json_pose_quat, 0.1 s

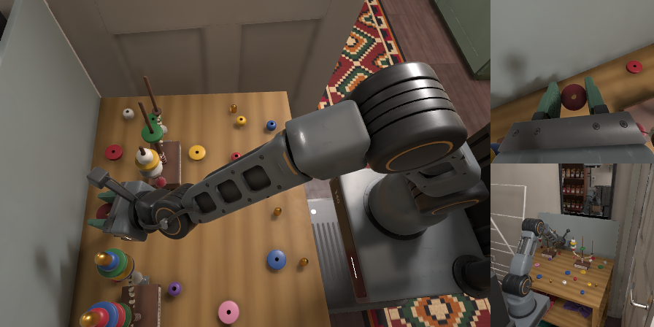R 695 -7 140, 83 -21 -51, -25 -97 -1, 41. Base. Camera 478 187 716, -9 -43 -90, -99 9 6
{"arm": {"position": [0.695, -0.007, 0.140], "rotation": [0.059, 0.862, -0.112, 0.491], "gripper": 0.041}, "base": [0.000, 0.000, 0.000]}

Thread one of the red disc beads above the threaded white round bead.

{"arm": {"position": [0.663, -0.005, 0.181], "rotation": [0.081, 0.858, -0.144, 0.486], "gripper": 0.031}}
